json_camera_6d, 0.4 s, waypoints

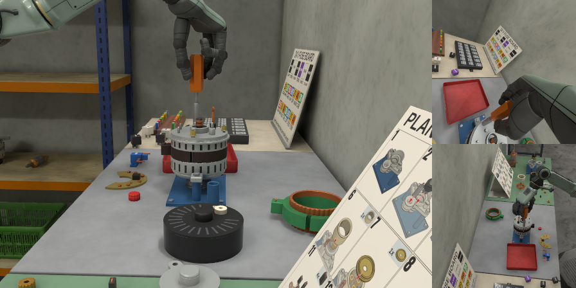R -40 -159 892, -3 97 25, 77 -14 62, 34, tips 19 29 148, 31 83 150, 8 82 150, -13 49 79. Base. Camera 323, 2 -97 -25
{"arm": {"position": [-0.040, -0.159, 0.892], "rotation": [-0.637, -0.208, 0.742, 0.770, -0.140, 0.622], "gripper": 0.034, "thumb": [0.019, 0.029, 0.148], "index": [0.031, 0.083, 0.150], "middle": [0.008, 0.082, 0.150], "ring": [-0.013, 0.049, 0.079]}, "base": [0.000, 0.000, 0.000]}

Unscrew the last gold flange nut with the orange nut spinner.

{"arm": {"position": [-0.040, -0.159, 0.893], "rotation": [-0.096, -0.243, 0.965, 0.995, -0.008, 0.097], "gripper": 0.035, "thumb": [0.020, 0.029, 0.148], "index": [0.031, 0.083, 0.150], "middle": [0.008, 0.082, 0.150], "ring": [-0.013, 0.049, 0.079]}, "base": [0.000, 0.000, 0.000]}
